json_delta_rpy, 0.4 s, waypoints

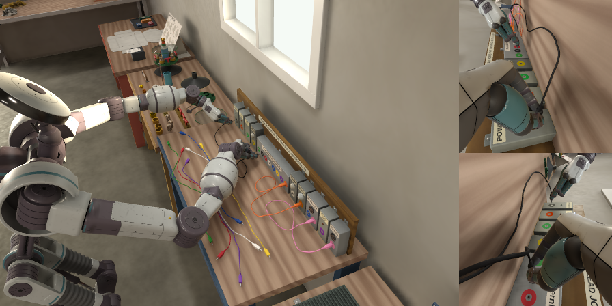R 929 172 55, 78 2 -62, -1 100 3, 1, tips 22 42 152, 24 71 155, 9 56 79. L 926 521 52, 78 1 -63, -3 100 -2, 0, tips 23 -44 153, 24 -73 156, 8 -56 79. Base. Camera 375 -1187 1194, 24 76 -61, 93 -35 -7

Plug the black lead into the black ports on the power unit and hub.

{"right": {"position": {"x": 0.3, "y": 0.9, "z": -0.8}, "thumb": {"thumb_x": 1.6, "thumb_y": 6.5, "thumb_z": -1.8}, "index": {"index_x": 1.0, "index_y": -6.6, "index_z": -2.0}, "middle": {"middle_x": 0.0, "middle_y": 0.0, "middle_z": 0.2}}, "left": {"position": {"x": -0.1, "y": 0.7, "z": 0.6}, "thumb": {"thumb_x": 1.2, "thumb_y": -7.4, "thumb_z": -2.1}, "index": {"index_x": 1.1, "index_y": 8.6, "index_z": -2.9}, "middle": {"middle_x": 0.0, "middle_y": 0.0, "middle_z": 0.5}}, "base": {"forward": -0.1, "left": 0.0, "turn_left": 0.0}}
